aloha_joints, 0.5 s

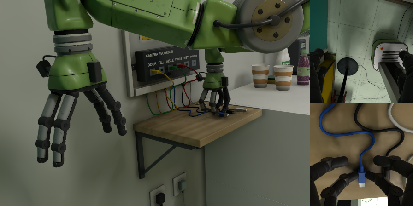R joints 18 -19 76 27 148 103 -125, 470 -320 16, 0 0 -100, -25 -97 0, 38, tips 18 -27 131, 18 27 131, -18 13 144, -18 -12 144. L joints 35 -34 90 55 57 -144 112, 381 405 167, 0 0 -100, 0 -100 0, 126, tips 18 74 147, 18 -74 147, -18 -74 147, -18 74 147. Torso joints 823. Base. Camera -24 765 353, 56 -79 -24, -82 -56 -7
[0.605, -0.591, 1.567, 0.957, 0.991, -2.508, 1.956, 1.00, 0.018, 0.074, 0.147, 0.018, -0.074, 0.147, -0.018, -0.074, 0.147, -0.018, 0.074, 0.147, 0.308, -0.327, 1.334, 0.478, 2.584, 1.795, -2.187, 0.30, 0.018, -0.027, 0.131, 0.018, 0.027, 0.131, -0.018, 0.013, 0.144, -0.018, -0.012, 0.144, 0.823, 0.000, 0.000, 0.000]

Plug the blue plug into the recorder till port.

[0.605, -0.591, 1.566, 0.957, 0.991, -2.508, 1.956, 1.00, 0.018, 0.074, 0.147, 0.018, -0.074, 0.147, -0.018, -0.074, 0.147, -0.018, 0.074, 0.147, 0.299, -0.464, 1.471, 0.555, 2.533, 1.901, -2.124, 0.30, 0.018, -0.027, 0.130, 0.018, 0.027, 0.131, -0.018, -0.004, 0.137, -0.018, 0.005, 0.137, 0.823, 0.000, 0.000, 0.000]
